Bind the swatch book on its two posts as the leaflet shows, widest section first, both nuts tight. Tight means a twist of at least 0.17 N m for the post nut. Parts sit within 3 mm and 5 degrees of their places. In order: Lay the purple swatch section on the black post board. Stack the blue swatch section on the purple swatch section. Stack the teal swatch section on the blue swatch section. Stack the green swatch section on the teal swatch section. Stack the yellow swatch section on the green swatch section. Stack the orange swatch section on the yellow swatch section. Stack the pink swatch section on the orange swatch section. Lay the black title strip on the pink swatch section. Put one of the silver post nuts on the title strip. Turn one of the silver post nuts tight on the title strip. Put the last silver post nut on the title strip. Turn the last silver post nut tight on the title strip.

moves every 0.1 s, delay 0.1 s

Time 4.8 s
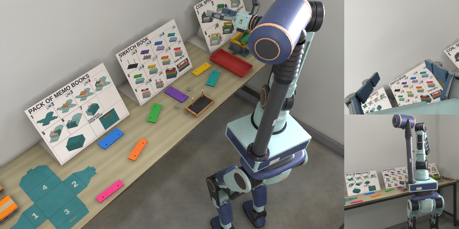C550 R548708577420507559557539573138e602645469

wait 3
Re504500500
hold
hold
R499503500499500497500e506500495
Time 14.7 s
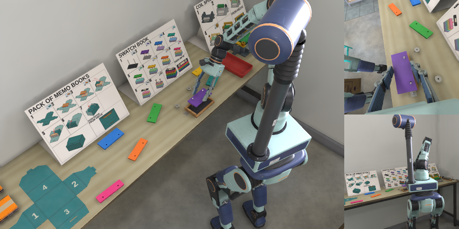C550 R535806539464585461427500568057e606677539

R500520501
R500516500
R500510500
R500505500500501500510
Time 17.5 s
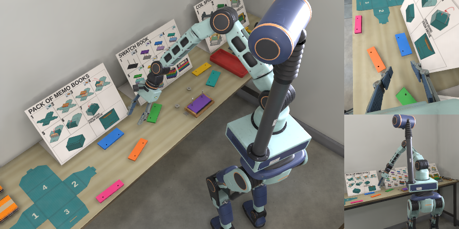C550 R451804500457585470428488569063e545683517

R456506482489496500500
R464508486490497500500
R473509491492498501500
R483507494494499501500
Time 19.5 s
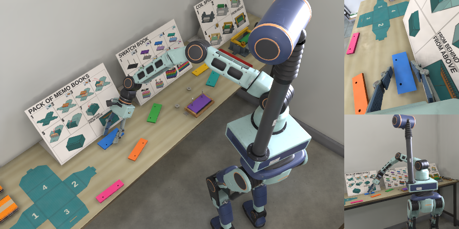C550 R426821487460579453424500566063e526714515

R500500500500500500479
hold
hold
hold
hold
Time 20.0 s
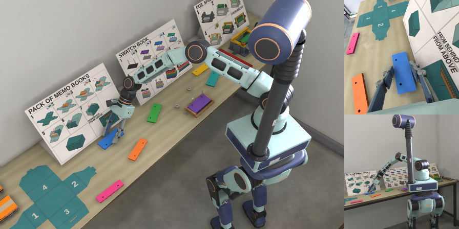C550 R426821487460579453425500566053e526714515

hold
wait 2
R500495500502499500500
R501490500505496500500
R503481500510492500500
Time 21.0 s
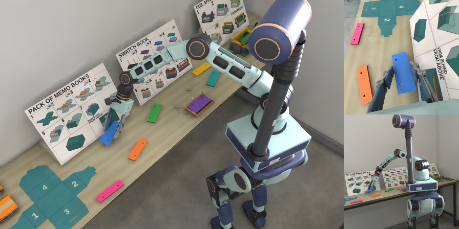C550 R429809488466587464414487550053e527701507

R527470507521471501500
R532480509520471500500
R536486510519470500500
R539492510517469499500
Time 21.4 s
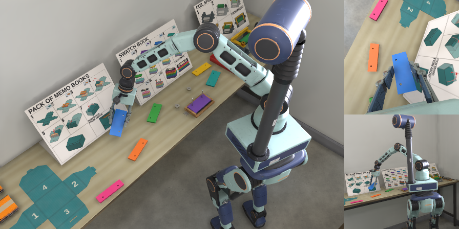C550 R440796491476595482403476505053e533685499

R541496512516469498500
R542499512515468498500e520479502
R543499511513467497500e521481503
R542499512512468496500e520483501
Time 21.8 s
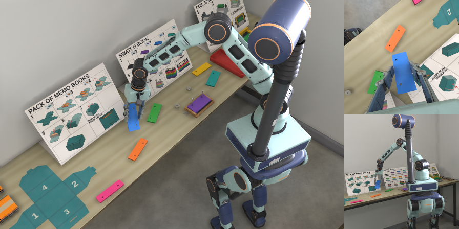C550 R460793497482598497415483450053e544671498

R542498512511468494500
R543498512511468493500
R543499512510467492500
R543499512509467491500
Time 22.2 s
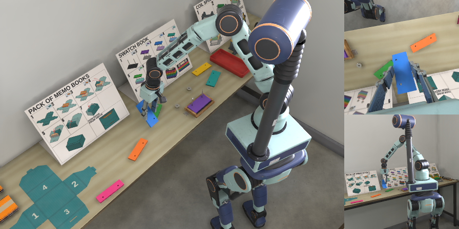C550 R476792501489599505444497417053e551666498

R542499512509468489500
R542500512509469487500
R542500512508470485500
R540499511507471483500
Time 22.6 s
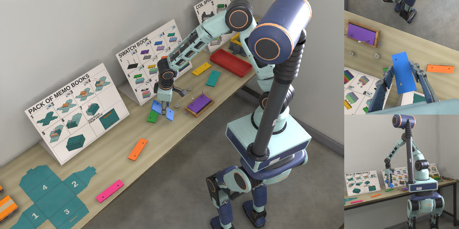C550 R494792506499599515491515402053e558661497

R539499512507471481500
R538501513507472478500
R535503512506475477500
R531505513505478476500
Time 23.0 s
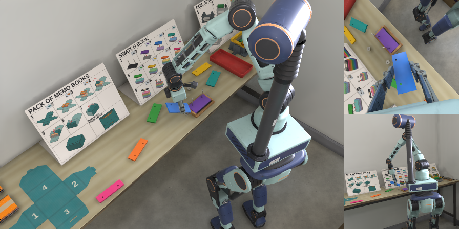C550 R511792512517595528538520410053e559660496

R526506512504481478500
R520506511503485481500
R515505509503489484500
R510503506502493489500
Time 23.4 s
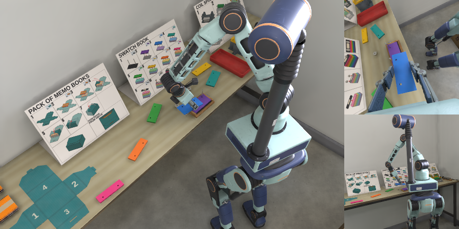C550 R523794517536584541567507426053e552666498

R506502504501496494500
R503501502500498497500
hold
hold
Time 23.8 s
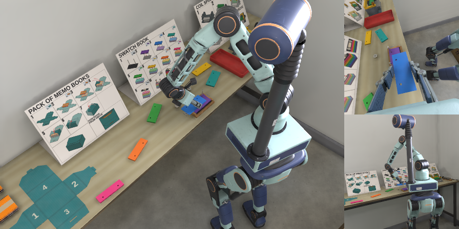C550 R526795519542579545573500432053e548669498

hold
R501500502
R503501506
R506501515
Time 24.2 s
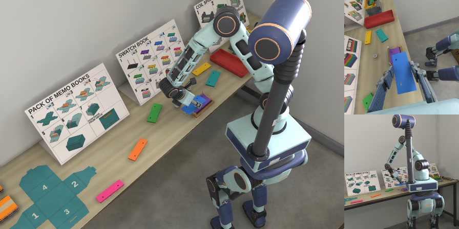C550 R526795520542579545573500432053e548669498

R509502523
R512502529501501500500
R513503532
R512503528501500499500e507501513
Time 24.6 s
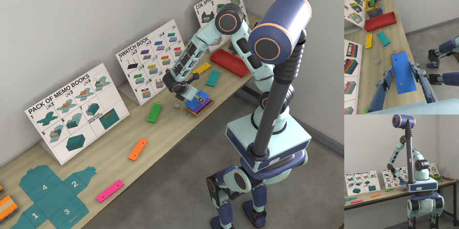C550 R531796530543578545572500431053e550668502

R510503524
R507502517
R504501510
R502501504
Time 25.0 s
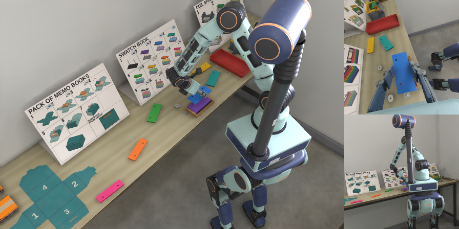C550 R534797539544578545572500431053e553669506

R500502501
R500504500
R500505500
R500504500
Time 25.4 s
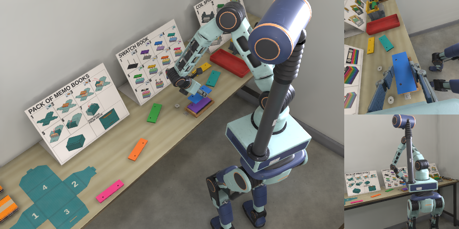C550 R535798540544578545572500431053e553669507

hold
R499501500
hold
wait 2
R500502499
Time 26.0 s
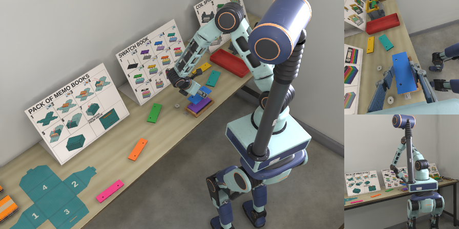C550 R535799540543578545572500431053e552670507

R500505499
R500512500
R500519501
R500523500
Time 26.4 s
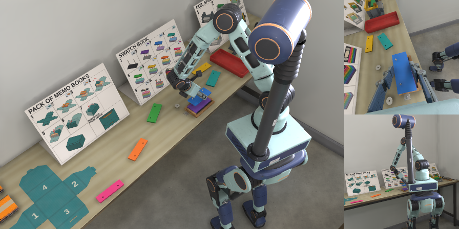C550 R535803540544578545572500431053e550672508

R500523500
R500520500
R500515500
R500509500
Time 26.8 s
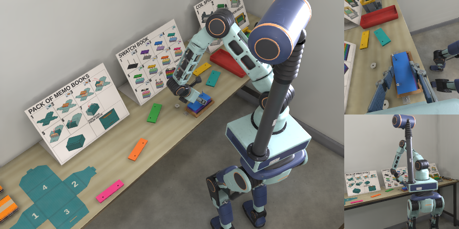C550 R535812540544577546572500431053e544679510

R500508499499500500510
hold
hold
hold
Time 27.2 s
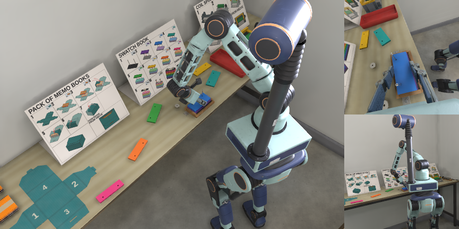C550 R535813540543577547572501431053e543680510

hold
hold
hold
hold
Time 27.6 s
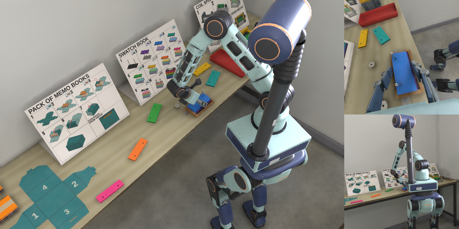C550 R535814540544578546572500431063e543681511

hold
R501495501499502503500
R502489503499504506500
R504483508499508511500
R507480512499513516500
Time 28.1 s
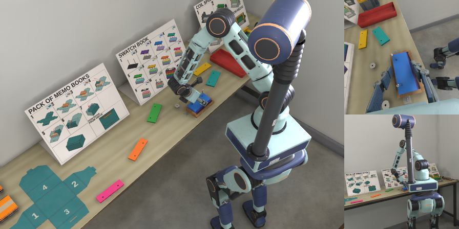C550 R535812540542580544570502429063e546677511

R513482518500519520500
R516487523500524523500
R519492525501528524500
R521494525501530523500
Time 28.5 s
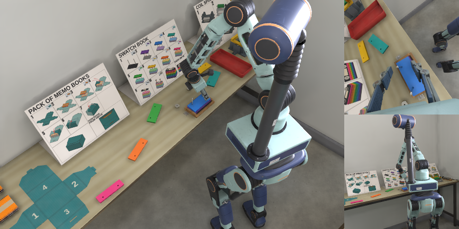C550 R540805547527590534546519413063e563665511

R520494523501531520500
R519494523502533518500
R516496521502533516500
R514498521502534515500
